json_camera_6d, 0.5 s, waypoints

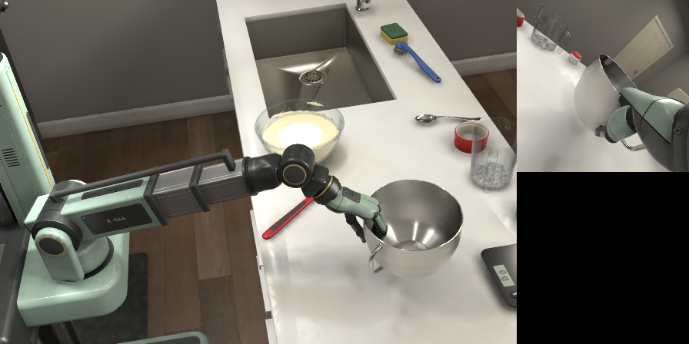R 233 141 1399, 23 85 48, 95 -10 -28, 0, tips 18 42 124, 22 55 125, 4 58 124, -12 61 118. Camera 1150, -9 -76 -64
{"arm": {"position": [0.233, 0.141, 1.399], "rotation": [0.192, -0.520, 0.832, 0.954, -0.099, -0.282], "gripper": 0.000, "thumb": [0.018, 0.042, 0.124], "index": [0.022, 0.055, 0.125], "middle": [0.004, 0.058, 0.124], "ring": [-0.012, 0.061, 0.118]}}

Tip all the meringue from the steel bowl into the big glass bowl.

{"arm": {"position": [0.239, 0.184, 1.425], "rotation": [0.195, -0.519, 0.832, 0.950, -0.112, -0.292], "gripper": 0.000, "thumb": [0.023, 0.073, 0.107], "index": [0.021, 0.047, 0.122], "middle": [0.003, 0.053, 0.122], "ring": [-0.012, 0.056, 0.116]}}
